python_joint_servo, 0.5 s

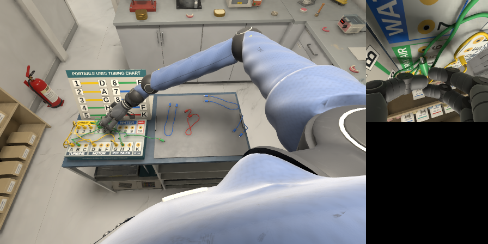R joints 68 31 -106 95 -14 2 -7, 733 144 103, 12 80 -59, -89 35 29, 0, tips 0 -10 159, 15 11 160, -15 3 160. Torso joints 918. Base. Head -25 58. Camera 120 -35 899, 47 -22 -85, -43 -90 0
arm.servo_j([1.185, 0.536, -1.848, 1.656, -0.248, 0.037, -0.128])
arm.gripper.move(0.000)
arm.move_thumb(0.000, -0.010, 0.159)
arm.move_index(0.015, 0.011, 0.160)
arm.move_middle(-0.015, 0.003, 0.160)
torso.move(0.918)
base.move(0.000, 0.000, 0.000)
head.move(-0.441, 1.017)

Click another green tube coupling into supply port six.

arm.servo_j([1.169, 0.529, -1.849, 1.643, -0.240, 0.035, -0.140])
arm.move_thumb(0.000, -0.004, 0.155)
arm.move_index(0.015, 0.007, 0.158)
arm.move_middle(-0.015, -0.001, 0.158)
head.move(-0.439, 1.017)
